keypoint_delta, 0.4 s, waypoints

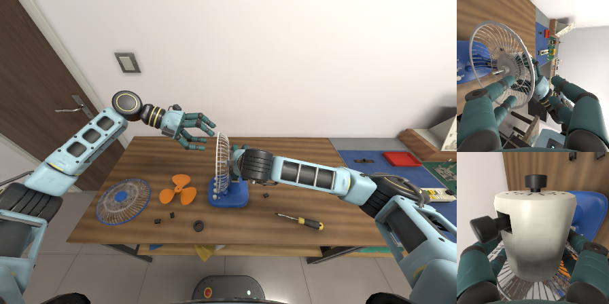R 35 444 363, -14 75 65, -1 66 -76, 81, tips 19 -46 131, 19 51 131, -19 51 131, -19 -47 132. L -71 322 366, 88 47 -2, 47 -88 -1, 55, tips 19 36 132, 19 -36 132, -19 -35 131, -19 35 131. Base. Head 0 47. Camera 680, 0 73 68, 100 0 0

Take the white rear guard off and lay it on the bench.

R501498499500511489501491512t500538493i499440482m499436482r499559481 L539520500482534501517467500t500484499i500519498m500518498r500483498 B500500500
